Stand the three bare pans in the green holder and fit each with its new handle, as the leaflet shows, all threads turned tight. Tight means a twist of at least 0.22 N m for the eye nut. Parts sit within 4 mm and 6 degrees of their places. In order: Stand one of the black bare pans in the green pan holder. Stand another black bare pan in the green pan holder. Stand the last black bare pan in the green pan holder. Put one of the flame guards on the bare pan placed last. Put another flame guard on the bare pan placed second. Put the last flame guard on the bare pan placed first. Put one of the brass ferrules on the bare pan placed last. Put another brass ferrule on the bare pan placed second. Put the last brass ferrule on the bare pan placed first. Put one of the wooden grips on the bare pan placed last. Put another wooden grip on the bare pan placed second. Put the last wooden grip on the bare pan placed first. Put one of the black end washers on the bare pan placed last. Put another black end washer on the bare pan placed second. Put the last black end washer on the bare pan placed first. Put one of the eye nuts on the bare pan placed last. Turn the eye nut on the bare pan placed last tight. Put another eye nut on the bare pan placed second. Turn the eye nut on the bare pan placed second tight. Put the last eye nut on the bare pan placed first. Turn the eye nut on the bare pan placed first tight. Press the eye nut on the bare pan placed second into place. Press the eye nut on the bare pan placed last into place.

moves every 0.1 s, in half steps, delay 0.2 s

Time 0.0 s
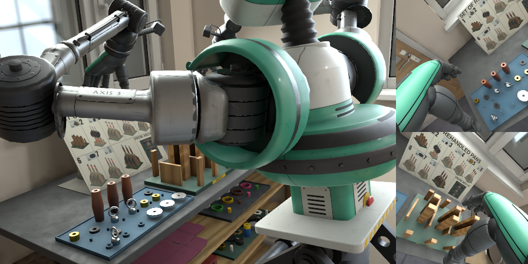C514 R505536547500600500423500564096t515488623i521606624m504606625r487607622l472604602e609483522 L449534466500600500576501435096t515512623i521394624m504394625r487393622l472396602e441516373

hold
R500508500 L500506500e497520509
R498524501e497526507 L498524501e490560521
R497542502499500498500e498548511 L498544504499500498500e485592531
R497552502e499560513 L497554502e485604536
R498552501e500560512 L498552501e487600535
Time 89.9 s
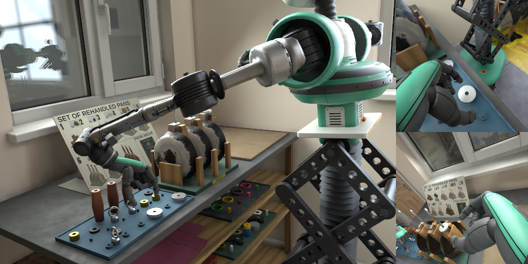C514 R547526619450548427417500556021t514522625i515572626m506543574r490540566l478539559e675505632 L457605485529591469427500432040t515491624i515416625m506457574r490460566l478461559e497532468

L512516507e503496493
L524534511
L524546511501498502500
L518548510
L510536505
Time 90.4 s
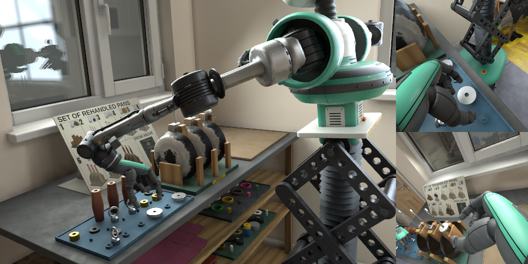C514 R547526619450548427417499556021t514522625i515572626m506543574r490540566l478539559e675505632 L460608486528591469427500432040t515491624i515416625m506457574r490460566l478461559e497532467

L504522502
hold
hold
hold
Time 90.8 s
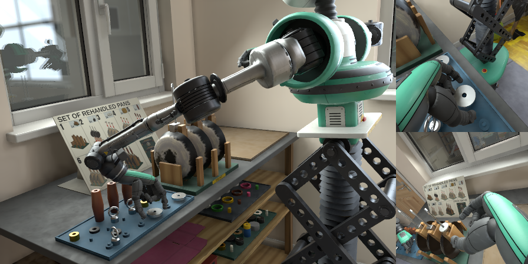C514 R547526619450548427417500556021t514522625i515572626m506543574r490540566l478539559e675505632 L462616487528591470427500431040t515491624i515416625m506457574r490460566l478461559e498535468

Lt500494500i500505500
L500500500t500489500i500511500
Lt500489500i500512500
Lt500490500i500512500
Lt500495500i500501500
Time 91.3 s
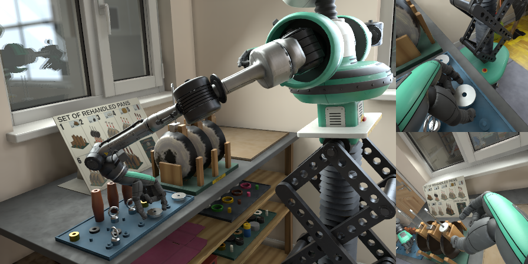C514 R547526619450548427417499556021t514522625i515572626m506543574r490540566l478539559e675505632 L462616487528591470427500431032t515486624i515421626m506457574r490460566l478461559e498536468

Lt500497499i501507498m500500499r500500499
Lt501490498i502513497m500500497r500500497l501500497
Lt501485497i502518496
Lm500500497r500500497
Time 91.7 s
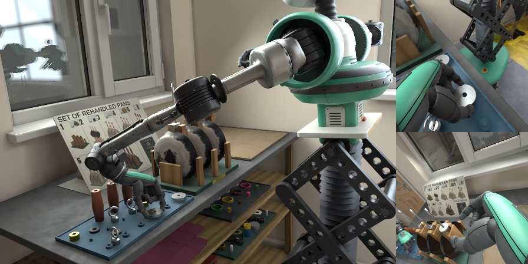C514 R547526619450548427417499556021t514522625i515572626m506543574r490540566l478539559e675505632 L462616487528591470427500431024t515481625i515426626m506457574r490460566l478461559e498536468

Lt501483497i502518496m500500497r500500497l501500498
Lm500500497l501500498
Lm500500497r500500497l500500498
Lm500500497l500500498
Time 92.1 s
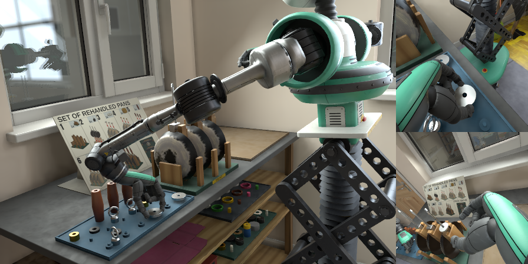C514 R547526619450548427417499556021t514522625i515572626m506543574r490540566l478539559e675505632 L462616488528591470427500431023t515480624i515428625m506457570r490460562l479461556e498536468

L500490500m500500497r500499497l500500498
L501476502
L504452509m500500497l500499498
L506424520
